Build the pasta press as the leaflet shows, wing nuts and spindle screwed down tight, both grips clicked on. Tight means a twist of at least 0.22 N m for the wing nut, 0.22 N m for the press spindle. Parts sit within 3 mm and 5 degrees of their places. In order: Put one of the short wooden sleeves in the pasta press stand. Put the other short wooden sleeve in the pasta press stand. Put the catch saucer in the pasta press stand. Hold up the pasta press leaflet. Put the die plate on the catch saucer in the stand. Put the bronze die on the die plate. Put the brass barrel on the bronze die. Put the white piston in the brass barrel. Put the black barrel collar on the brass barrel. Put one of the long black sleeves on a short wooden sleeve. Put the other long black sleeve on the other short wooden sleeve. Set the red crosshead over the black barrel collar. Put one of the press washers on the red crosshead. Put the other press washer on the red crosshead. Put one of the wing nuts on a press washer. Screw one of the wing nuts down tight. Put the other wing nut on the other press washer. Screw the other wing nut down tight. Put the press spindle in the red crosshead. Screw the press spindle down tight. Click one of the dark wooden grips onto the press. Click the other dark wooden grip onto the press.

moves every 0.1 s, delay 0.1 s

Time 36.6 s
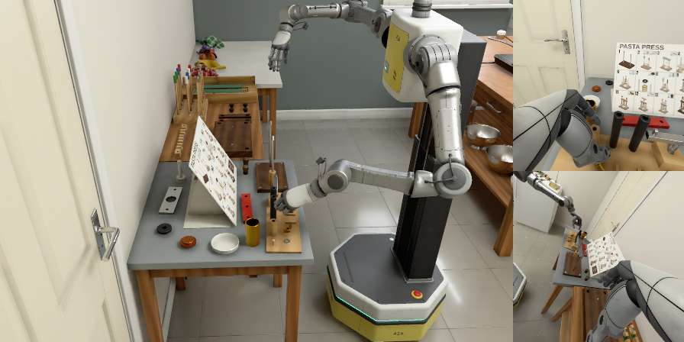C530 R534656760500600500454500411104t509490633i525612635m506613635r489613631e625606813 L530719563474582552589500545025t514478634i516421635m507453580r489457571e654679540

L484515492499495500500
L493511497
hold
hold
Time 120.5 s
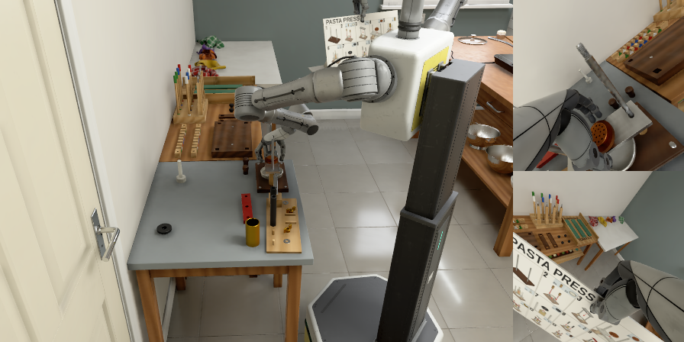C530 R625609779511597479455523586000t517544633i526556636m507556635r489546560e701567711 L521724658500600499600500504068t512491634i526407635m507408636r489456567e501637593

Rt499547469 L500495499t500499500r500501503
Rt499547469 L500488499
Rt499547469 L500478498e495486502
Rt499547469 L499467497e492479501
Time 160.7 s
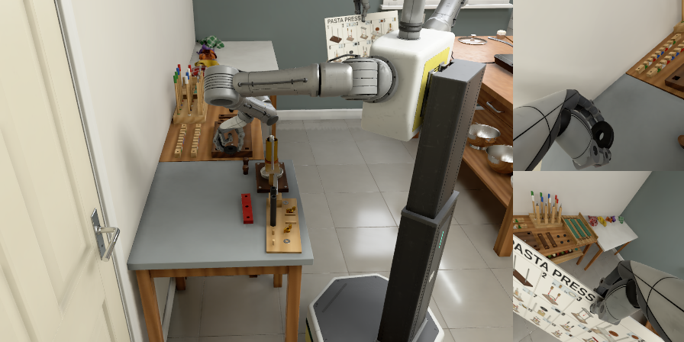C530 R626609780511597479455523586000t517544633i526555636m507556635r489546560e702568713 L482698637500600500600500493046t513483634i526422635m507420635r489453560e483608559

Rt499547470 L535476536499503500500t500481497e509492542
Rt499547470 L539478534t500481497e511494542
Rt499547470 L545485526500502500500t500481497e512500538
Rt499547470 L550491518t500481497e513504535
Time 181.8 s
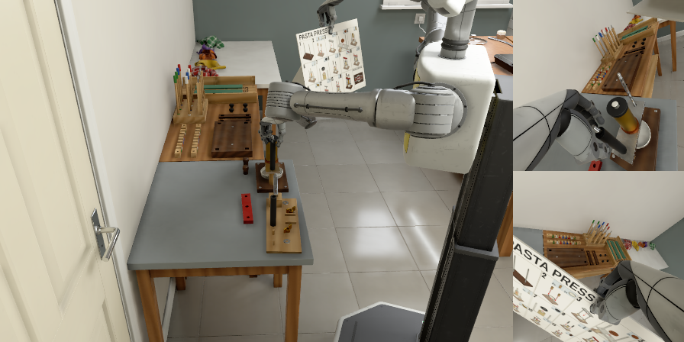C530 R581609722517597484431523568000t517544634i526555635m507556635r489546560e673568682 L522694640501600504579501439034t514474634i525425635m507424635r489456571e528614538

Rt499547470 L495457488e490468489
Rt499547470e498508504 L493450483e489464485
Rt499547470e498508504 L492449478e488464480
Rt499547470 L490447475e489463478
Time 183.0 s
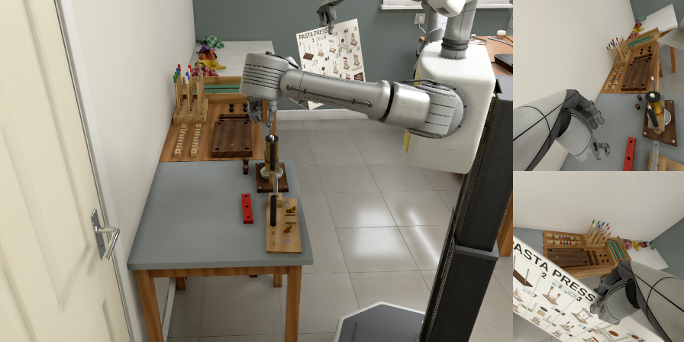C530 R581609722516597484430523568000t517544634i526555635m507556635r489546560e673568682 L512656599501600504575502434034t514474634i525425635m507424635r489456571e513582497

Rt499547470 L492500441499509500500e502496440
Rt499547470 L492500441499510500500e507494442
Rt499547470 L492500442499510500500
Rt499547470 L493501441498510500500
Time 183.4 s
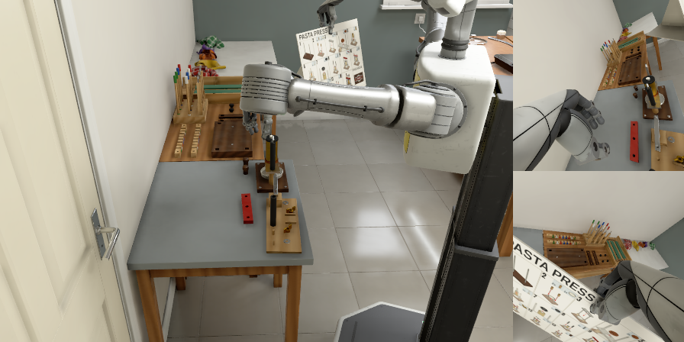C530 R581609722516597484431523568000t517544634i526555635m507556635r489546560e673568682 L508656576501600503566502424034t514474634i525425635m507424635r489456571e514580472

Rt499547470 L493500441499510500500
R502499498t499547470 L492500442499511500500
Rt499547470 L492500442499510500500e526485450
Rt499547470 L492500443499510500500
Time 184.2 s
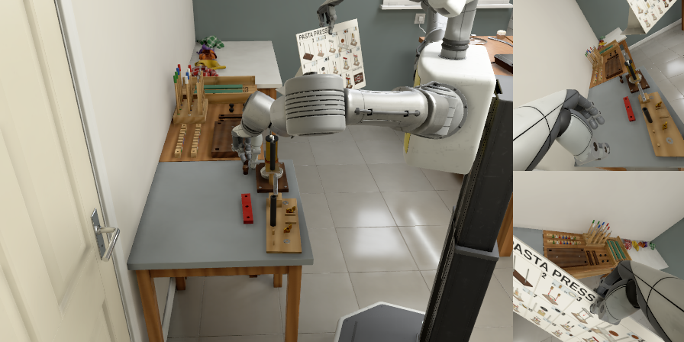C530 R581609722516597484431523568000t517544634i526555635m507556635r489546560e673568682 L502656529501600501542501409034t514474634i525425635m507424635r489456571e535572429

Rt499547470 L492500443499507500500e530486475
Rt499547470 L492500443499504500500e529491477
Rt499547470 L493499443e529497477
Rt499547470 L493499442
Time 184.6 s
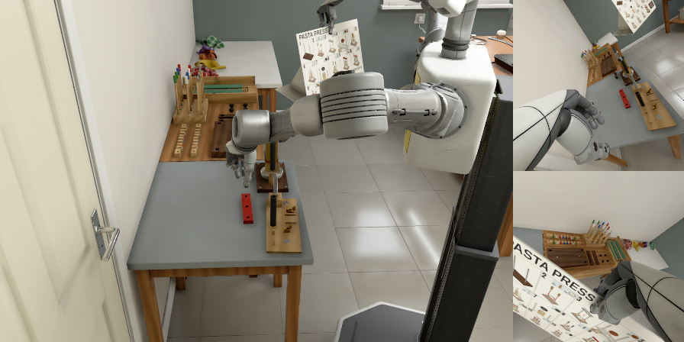C530 R581609722516597484430523568000t517544634i526555635m507556635r489546560e673568682 L499656505500600501534501406034t514474634i525425635m507424635r489456571e548567417

Rt499547470 L493500443
Rt499547470 L493500445
Rt499547470 L494499453
Rt499547470 L495499464
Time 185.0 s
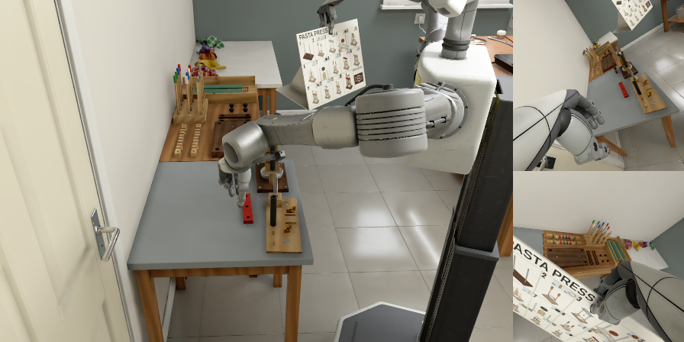C530 R581609722516597484431523568000t517544634i526555635m507556635r489546560e673569682 L496656483500600501534501406034t514474634i525425635m507424635r489456571e561569407

Rt499547470 L497500477
Rt499547470 L499499489
Rt499547470 L500499497
Rt499547470
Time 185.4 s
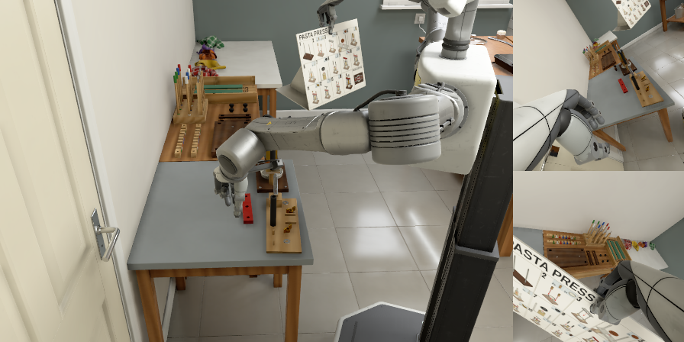C530 R581609722517597484431523568000t517544634i526555635m507556635r489546560e673569682 L494656475500600500534500406034t514474634i525425635m507424635r489456571e566571404

Rt499547469
Rt499547469
Rt499547470
Rt499547470 L502500500
Rt499547470
Rt499547470 L501500499
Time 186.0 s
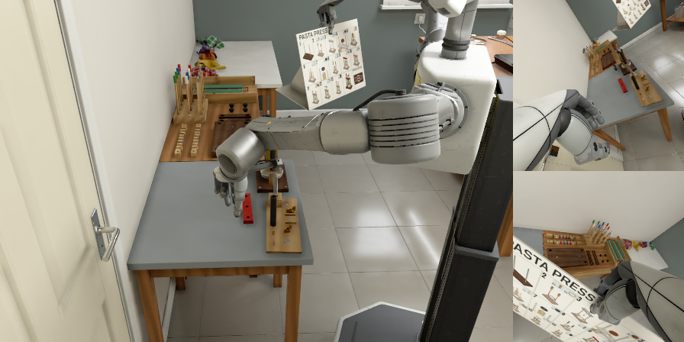C530 R581609722517597484430523568000t517544634i526555635m507556635r489546560e673569682 L494656475500600500534500406034t514474634i525425635m507424635r489456571e565570404

Rt499547469
Rt499547469
Rt499547470
Rt499547470 B499498504
Rt499547470 B497494512
Rt499547469 B495488522
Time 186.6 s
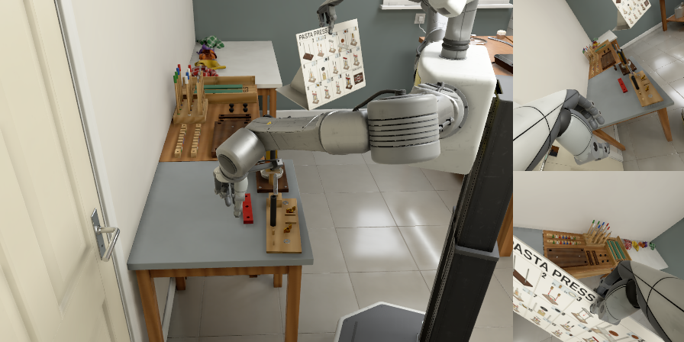C530 R580609722517597484430523568000t517544634i526555635m507556635r489546560e673569682 L494656475500600500534500406034t514474634i525425635m507424635r489456571e566571404

Rt499547469 B493482531
Rt499547470 B491477540
Rt499547470 B490473548
Rt499547470 B488468556
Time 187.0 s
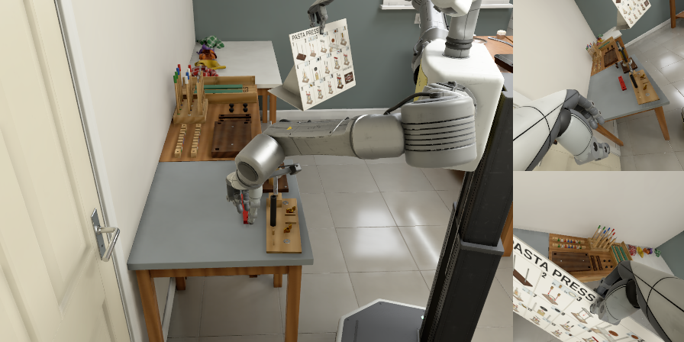C530 R569609720518597485425523562000t517544633i526555635m507556635r489546560e665568689 L505657467500600500542500409034t514474634i525425635m507424635r489456571e582571403

Rt499547469 B487464563
Rt499547469 B486460570
Rt499547470 B485457575
Rt499547470 B484455579
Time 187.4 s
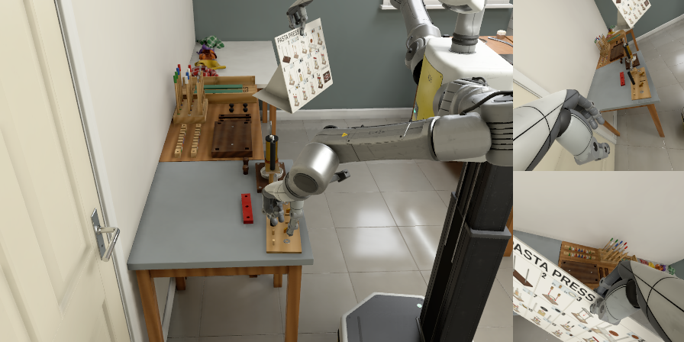C530 R547609716520597489415523548000t517544633i526555635m507556635r489546560e646569702 L528657456500600500557500418034t514474634i525425635m507424635r489456571e615571406

Rt499547470 B484453583
Rt499547470 B484452585
Rt499547469 B483451586
Rt499547469 B483451586
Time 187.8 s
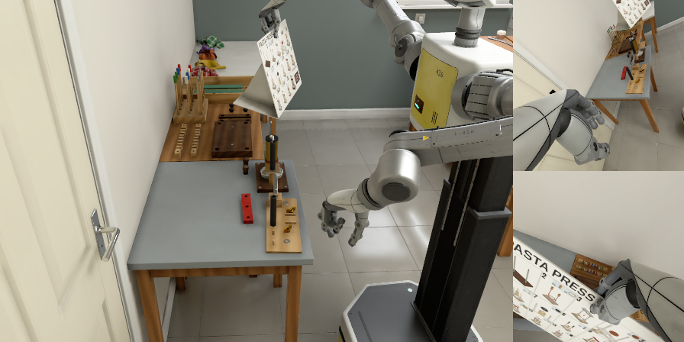C530 R519609704522597494406523527000t517544634i526555635m507556635r489546560e619569714 L561656446500600500575500434034t514474634i525425635m507424635r489456571e657571418

Rt499547470 B483451585
Rt499547470 B484452583
Rt499547470 B485455580
Rt499547470 B485458575
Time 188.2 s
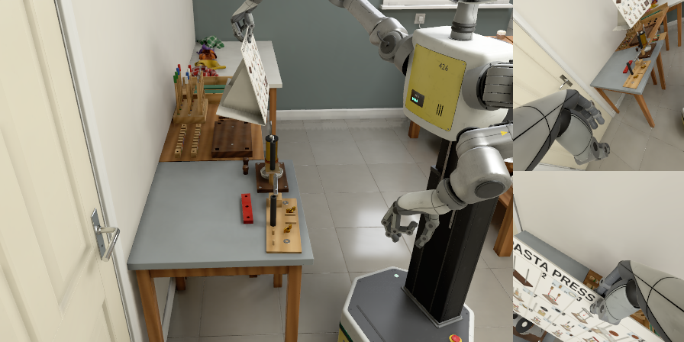C530 R494609685523597499403523503000t517544634i526555635m507556635r489546560e588569719 L597656445500600500589500454034t514474634i525425635m507424635r489456571e697571441

Rt499547469 B486461569
Rt499547470 B487463564
Rt499547470 B488467557
Rt499547470 B489473549
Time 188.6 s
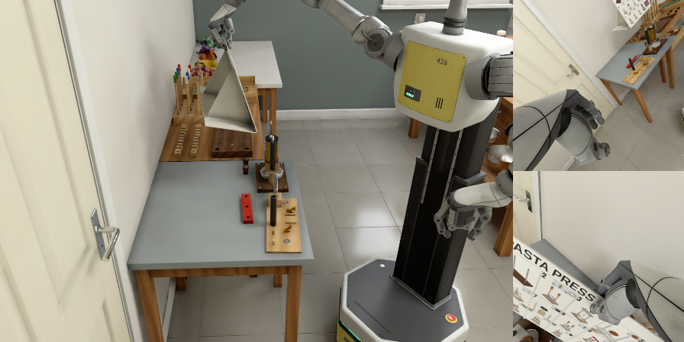C530 R476609665523597504404523483000t517544633i526555635m507556635r489546560e562569717 L626656451500600500596500473034t514474634i525425635m507424635r489456571e725571467

Rt499547470 B491478540
Rt499547470 B494482531
Rt499547470 B495487522
Rt499547470 B497493513
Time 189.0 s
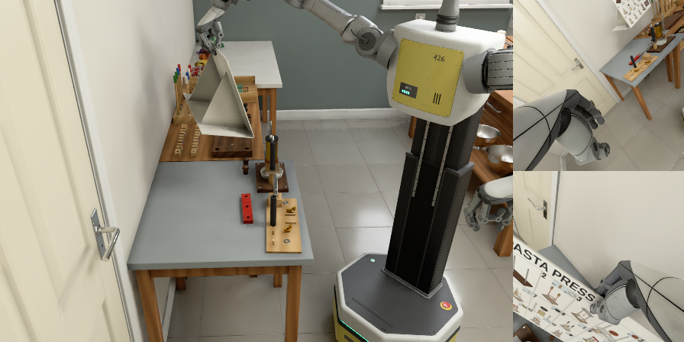C530 R468609652522597507407523472000t517544634i526555635m507556635r489546560e547569713 L643656458500600500599500485034t514474634i525425635m507424635r489456571e739571486

Rt499547470
Rt499547470
Rt499547470
Rt499547470
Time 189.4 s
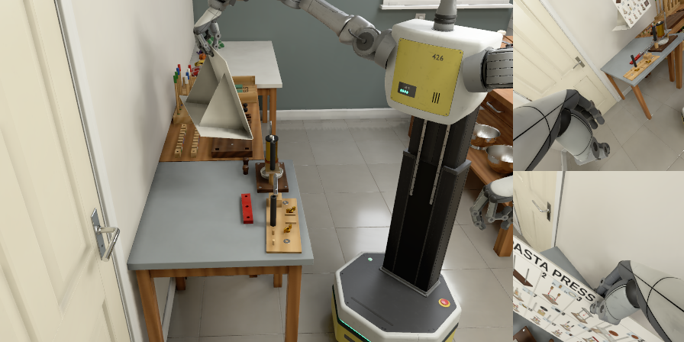C530 R467609649522597507408523469000t517544634i526555635m507556635r489546560e544569712 L646656459500600500599500487034t514474634i525425635m507424635r489456571e742571489

Rt499547470
Rt499547470
Rt499547470
Rt499547470
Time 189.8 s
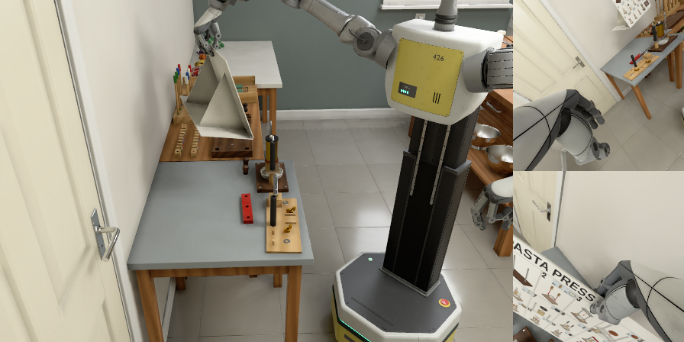C530 R467609648522597507408523469000t517544634i526555635m507556635r489546560e544569712 L646656459500600500599500487034t514474634i525425635m507424635r489456571e742571489

Rt499547470
Rt499547470
R502499500t499547470
R502508497500501500500t499547470
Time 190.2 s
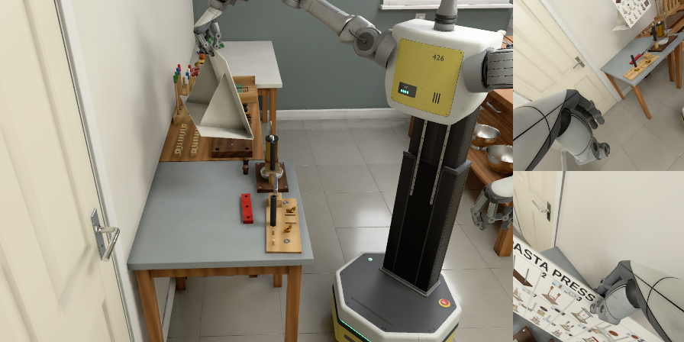C530 R467609648522597507408523470000t517544634i526555635m507556635r489546560e544569712 L646656459500600500599500487034t514474634i525425635m507424635r489456571e742571489

R501520492500503500500t499547470
R501535487500505500500t499547469
R500544482500506500500t499547470
R499549479501508500500t499547470
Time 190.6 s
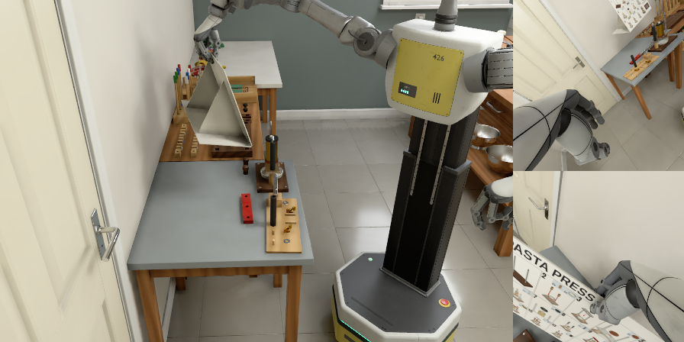C530 R467617645522597507406523473000t517544633i526555635m507556635r489546560e542574712 L646656459500600500599500487034t514474634i525425635m507424635r489456571e742571489

R499551478501508500500t499547470
R500552478500508501500t499547470
R500551479500509501500t499547470
R501551478501509500500t499547470
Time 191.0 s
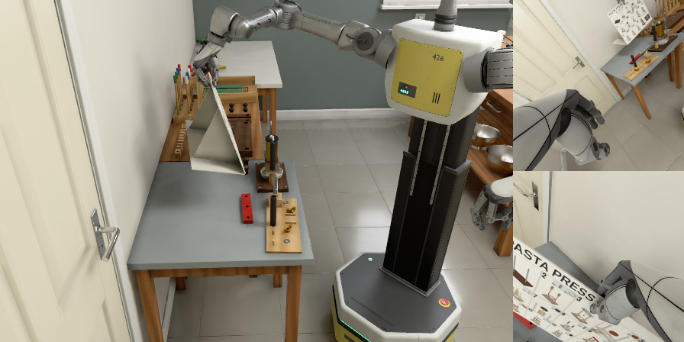C530 R465639636523597505404523484000t517544634i526555635m507556635r489546560e534591709 L646656459500600500599500487034t514474634i525425635m507424635r489456571e742571489

R500550478501508500500t499547470
R499550479500506500500t499547470
R499546482500504501500t499547470
R501537489t499547470
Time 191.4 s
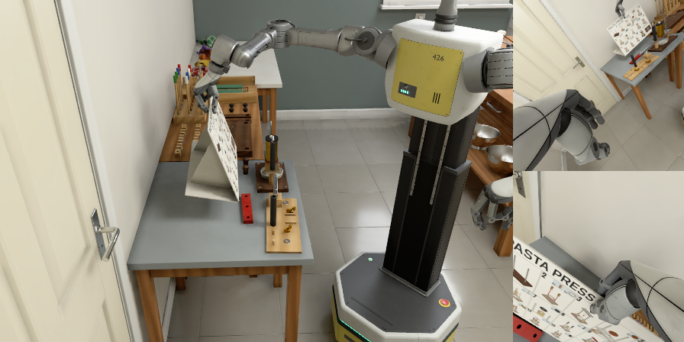C530 R465660627524597503403524495000t517544634i526555636m507556635r489546560e528609702 L646656459500600500599500487034t514474634i525425635m507424635r489456571e742571489

R502526495500501500500t499547470
R502513499t499547470
Rt499547469
R501498501500500501500t499547470
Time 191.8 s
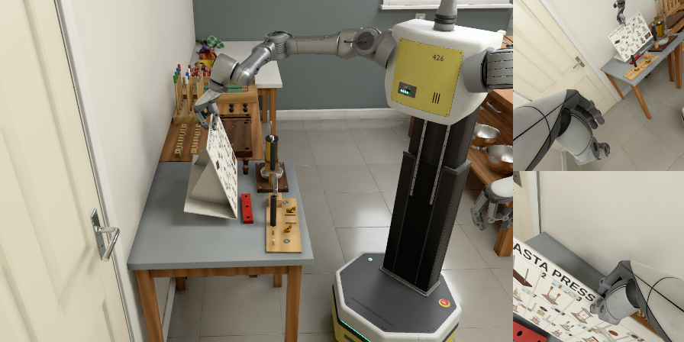C530 R465673623524597503403524498000t517544634i526555635m507556635r489546560e527617699 L646656459500600500599500487034t514474634i525425635m507424635r489456571e742571489

Rt499547470
Rt499547469
R501498501t499547469
Rt499547469
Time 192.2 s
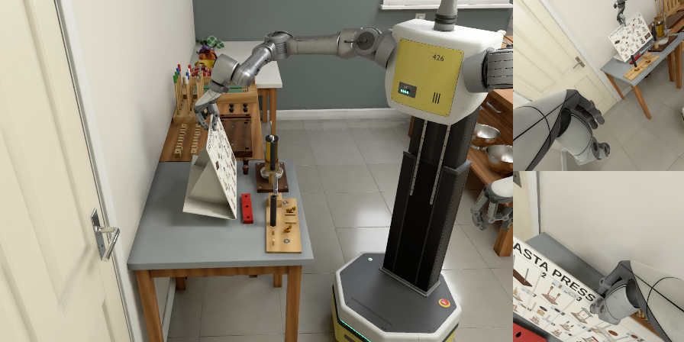C530 R465673623523597503403523498000t517544633i526555635m507556635r489546560e527617699 L646656459500600500599500487034t514474634i525425635m507424635r489456571e742571489

R500498501t499547470
Rt499547470
R500498501t499547469
Rt499547469
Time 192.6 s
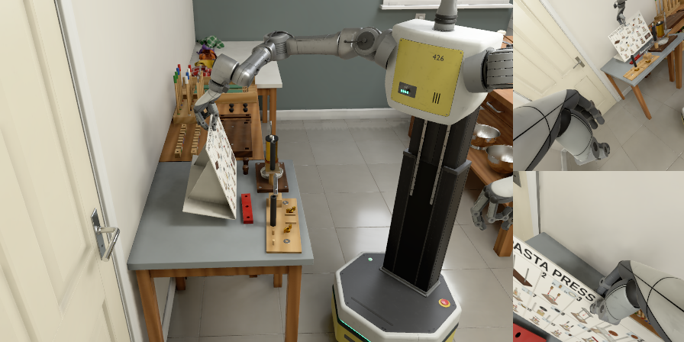C530 R464673623523597503403523498000t517544634i526555635m507556635r489546560e527617699 L646656459500600500599500487034t514474634i525425635m507424635r489456571e742571489

Rt499547469
Rt499547470
R501500501t499547469
R501505501t499547469
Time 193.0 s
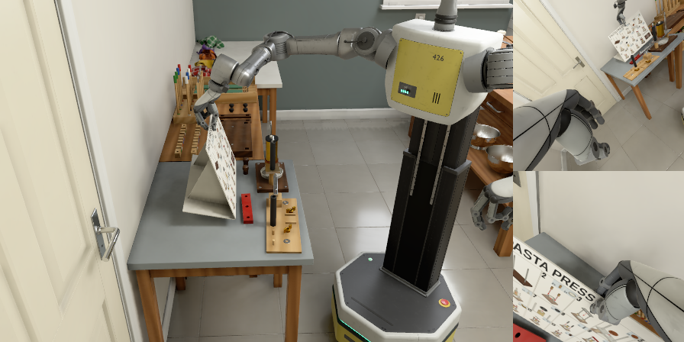C530 R464673624523597503403523498000t517544633i526555635m507556635r489546560e527617699 L646656459500600500599500487034t514474634i525425635m507424635r489456571e742571489

R502511501t499547469
R502513500t499547469
R501513500t499547469
R501511501t499547469
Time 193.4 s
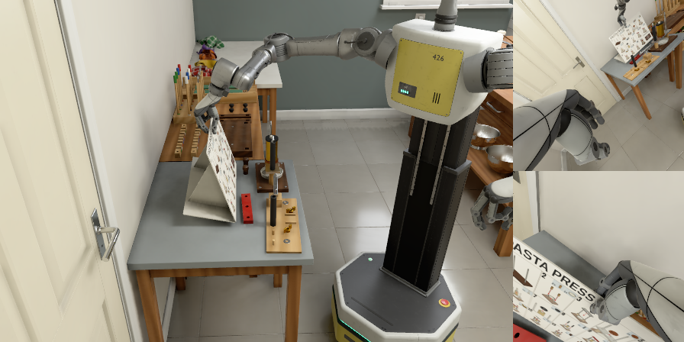C530 R464677624523597503403523498000t517544633i526555635m507556635r489546560e528620699 L646656459500600500599500487034t514474634i525425635m507424635r489456571e742571489

R499509501500500499500t499547469
R493506501500500497500t499547469
R488504500500500495500t499547469
R486504499500500494500t499547469
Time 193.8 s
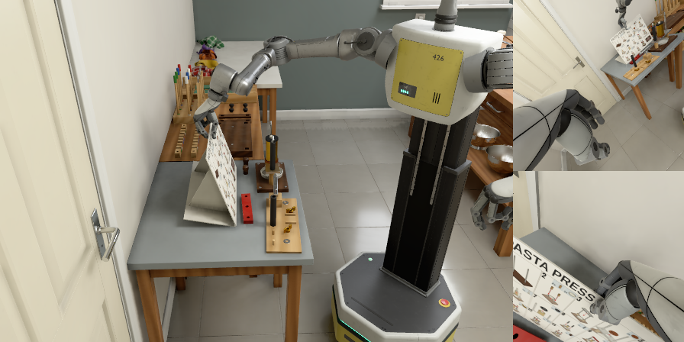C530 R463682624525597503403525498000t517544633i526555635m507556635r489546560e527622697 L646656459500600500599500487034t514474634i525425635m507424635r489456571e742571489

R486504499500500494500t499547469
R486504500501500494500t499547469
R486504500501500494500t499547469
R487505500500500494500t499547469m497478485
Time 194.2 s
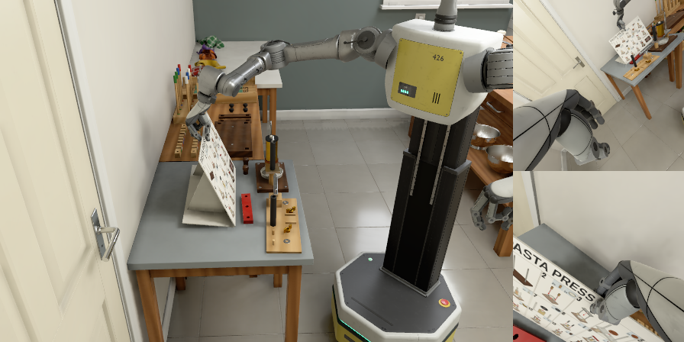C530 R457684623534594503406534498000t517544633i526555635m507556635r489546560e524625690 L646656459500600500599500487034t514474634i525425635m507424635r489456571e742571489

R487505500500500494500t499547469
R488505501500500495500t499547469
R491503500500500496500t499547469
R496501501t499547469
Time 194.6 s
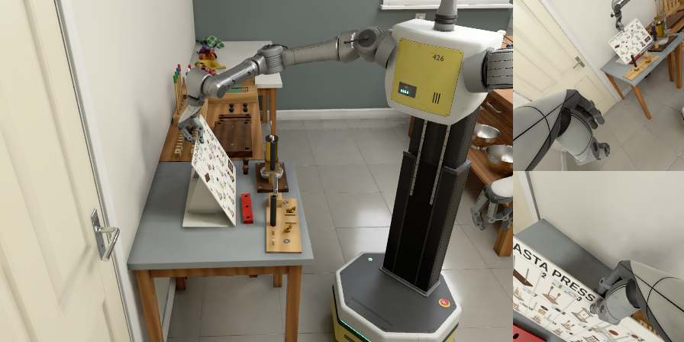C530 R452687623542591503409542498000t517544633i526555635m507556635r489546560e521626682 L646656459500600500599500487034t514474634i525425635m507424635r489456571e742571489

Rt499547469
R502498501t499547469
Rt499547469
Rt499547469
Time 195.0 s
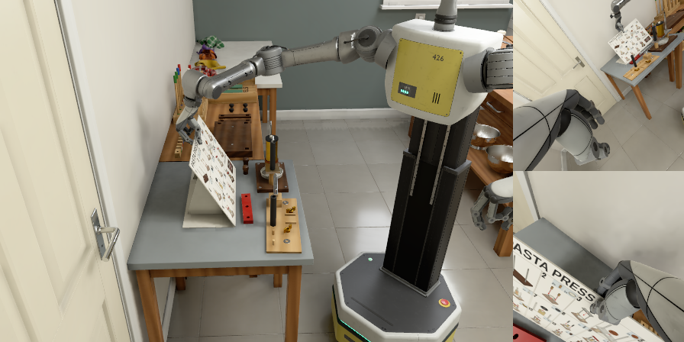C530 R450688623544590504410544498000t517544633i526555635m507556635r489546560e521627680 L646656459500600500599500487034t514474634i525425635m507424635r489456571e742571489

Rt499547469
R501499499t499547469
Rt499547469
Rt499547469
Rt499547469
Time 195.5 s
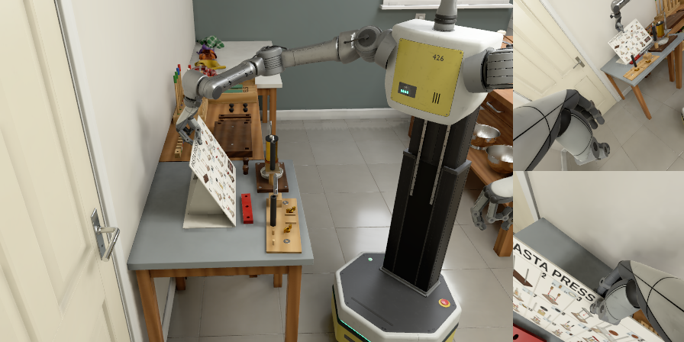C530 R450688623544590504410544498000t517544633i526555635m507556635r489546560e521627680 L646656459500600500599500487034t514474634i525425635m507424635r489456571e742571489

Rt499547469
R501499501t500539478i492474485m498482489
Rt498516494i497489496m499493497
Rt500499500i500501500m501500500
Rm501501500
hold
Rt500500499i500500499m499501499
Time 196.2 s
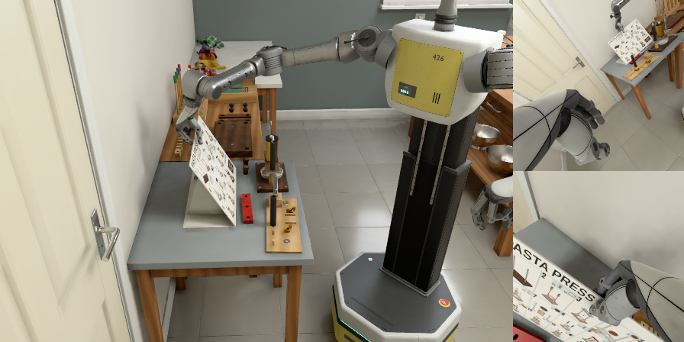C530 R450688623544590504410544498000t517541634i526557636m508558636r489546560e521627680 L646656459500600500599500487034t514474634i525425635m507424635r489456571e742571489

Rt500498499i500502499m499502499
Rt499494499i500507499m499506499r500499503
Rt499491500i500512499m500511499r500499506
Rt498490501i499515499m500513500r500499506
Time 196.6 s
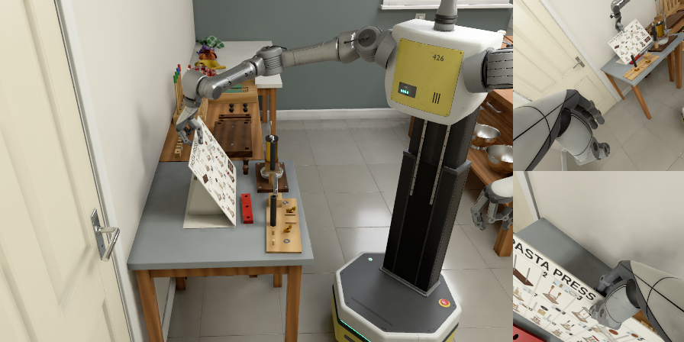C530 R450688623544590504410544498008t517538633i526562635m507562635r489546562e521627680 L646656459500600500599500487034t514474634i525425635m507424635r489456571e742571489

Rt498490501i499512500m500512500r500499506
Rt499492501m500508501r500499505
Ri500503501r500499504
Ri500501501m500501501
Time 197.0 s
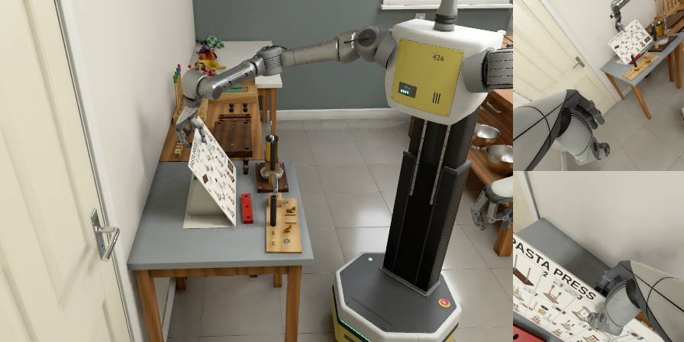C530 R450688623544590504410544498033t515526634i525576635m507576635r489544569e521627680 L646656459500600500599500487034t514474634i525425635m507424635r489456571e742571489

hold
hold
R498492500 L494500505500502500500
R494483500 L486501510500504500500
R488472500r500500501 L477503515500507500500
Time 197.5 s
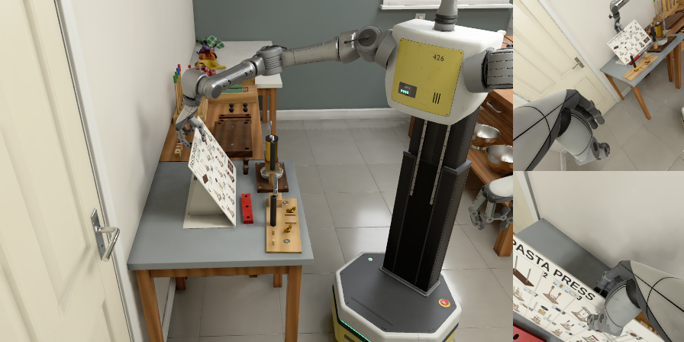C530 R450686623544590503410544498035t514525634i526576636m507576636r489544571e520627679 L644657460500600500599500485034t514474634i525425635m507424635r489456571e741570489

R488466499500499501500 L471503518500509500500
R500463497500494503500e497481503 L470503519500510500500
R516463496500488505500 L472503518500509501500
R525465496499484506500 L480502515500507501500
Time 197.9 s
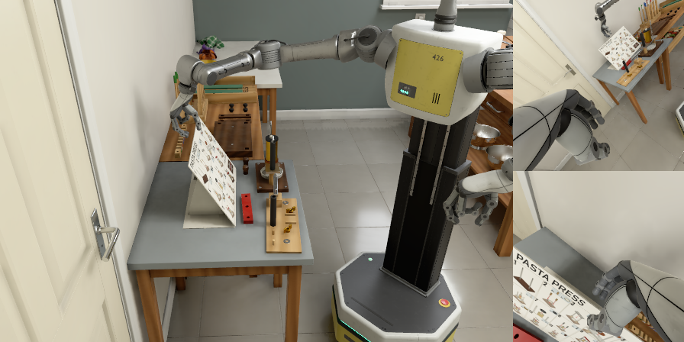C530 R447673622541591506409541493035t514525634i526576636m507576636r489544572e518621678 L632658466501600500596499473034t514474634i525425635m507424635r489456571e732569483

R527469496498483506500 L487500511500505501500e481496492
R527474495497482506500 L494500506
R527478495497482506500
R529484494497482505500
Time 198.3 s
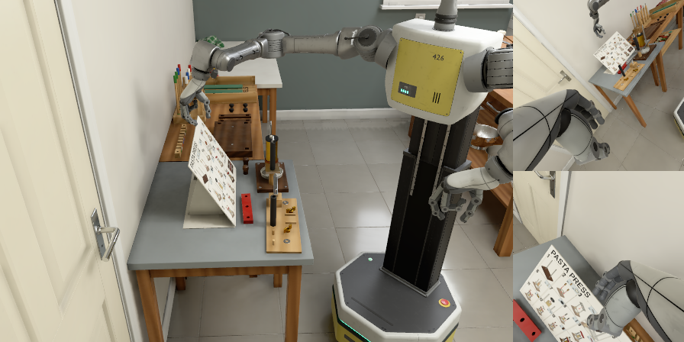C530 R457661620529595512410532469035t514525634i526576636m507576636r489544572e522613689 L627659470500600500594500467034t514474634i525425635m507424635r489456571e725568480

R531487494497482505500 L501499500
R532491494496482505500
R533494495495482505500
R533497495495482504500
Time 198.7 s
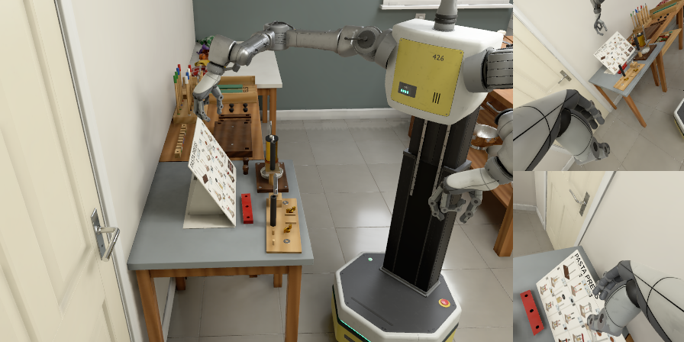C530 R469656617518597514419523446035t514525634i526576636m507576636r489544572e526608699 L627659470500600500594500467034t514474634i525425635m507424635r489456571e725568480

R533499495495482504500
R533500494495482504500
R533500494494482504500
R534500494494482503500
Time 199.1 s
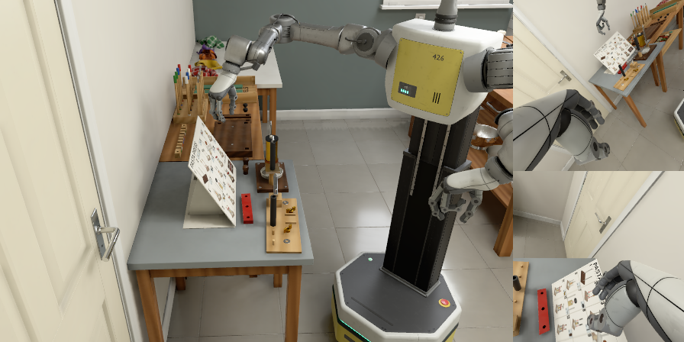C530 R481656615508599511434514426035t514525634i526576636m507576636r489544572e532602708 L627659470500600500594500467034t514474634i525425635m507424635r489456571e725568480

R535500495494482503500
R536499495494483502500
R535499495494484502500
R528500496495488501500
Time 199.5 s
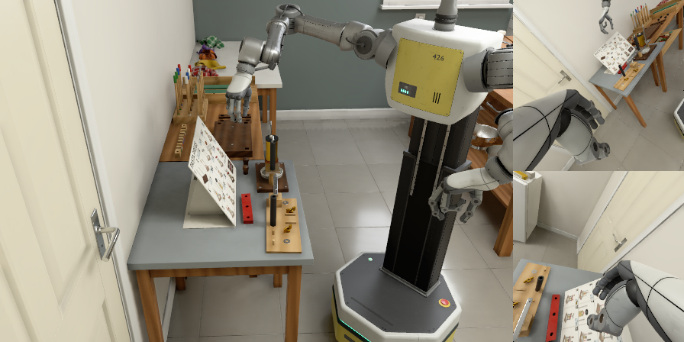C530 R495656612501600504454504411035t514525634i526576636m507576636r489544572e537595714 L627659470500600500594500467034t514474634i525425635m507424635r489456571e725568480

R521500497496491500500
R512500499
hold
hold
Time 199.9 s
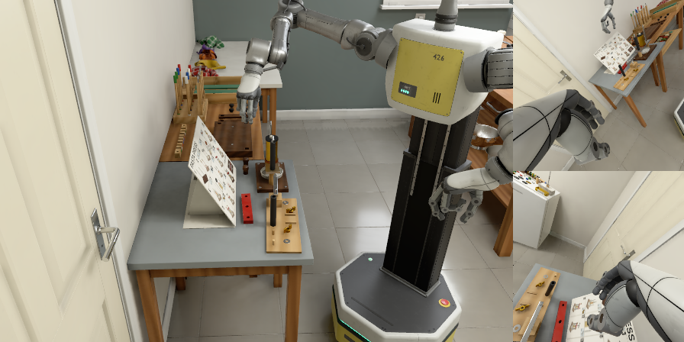C530 R502656610500600500464500407035t514525634i526576636m507576636r489544572e540589716 L627659470500600500595500467034t514474634i525425635m507424635r489456571e725568480

hold
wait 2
R501499502
hold
hold
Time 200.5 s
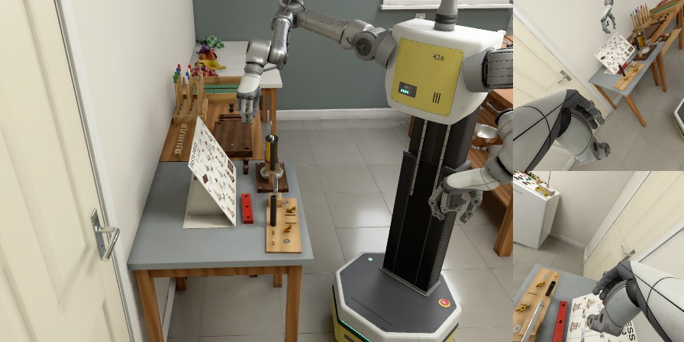C530 R502656610500600500464500407035t514525634i526576636m507576636r489544572e540589716 L627659470500600500594500467034t514474634i525425635m507424635r489456571e725568480

hold
B500497496
B499487484
R501499502 B497474467
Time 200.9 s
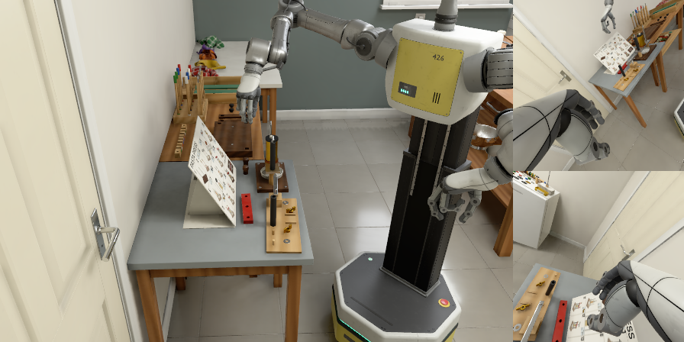C530 R501656612500600500463500407035t514525634i526576636m507576636r489544572e540589717 L626659470500600501594500467034t514474634i525425635m507424635r489456571e724568480

B494461451
B493451439
B492445432
B491444430
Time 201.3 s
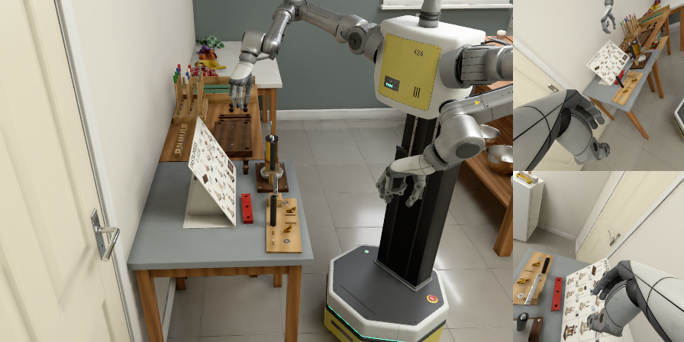C530 R492656650500600500450500413035t514525634i526576636m507576636r489544572e545588744 L594659492500600501588500453034t514474634i525425635m507424635r489456571e697568486

B491446432
L505500497 B493453440
B495463452
B497475468
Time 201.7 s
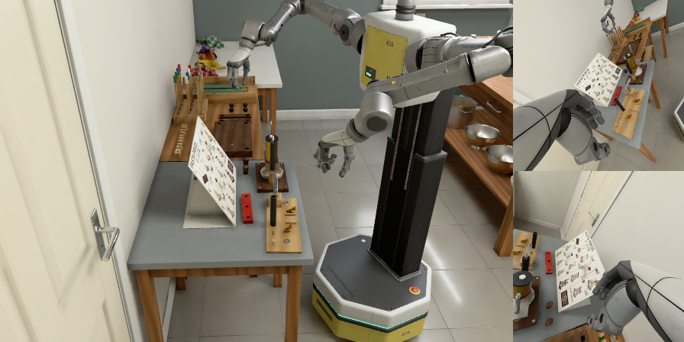C530 R488657701500600499435500424035t514525634i526576636m507576636r489544572e559588783 L560658527500600500578500438034t514474634i525425635m507424635r489456571e659568501

B499489485
hold
hold
hold
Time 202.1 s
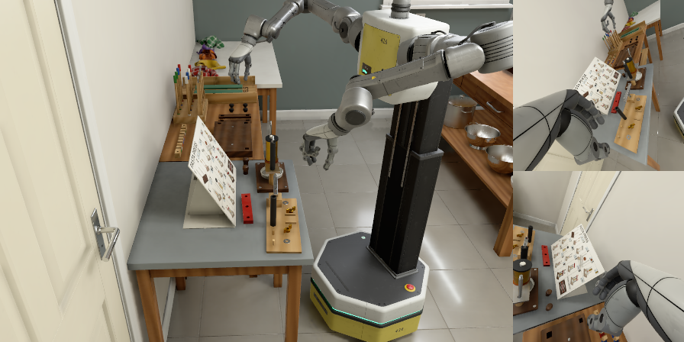C530 R489656710500600500432500427035t514525634i526576636m507576636r489544572e564589794 L553659533500600500576500435034t514474634i525425635m507424635r489456571e648568506

R501500504
hold
hold
hold
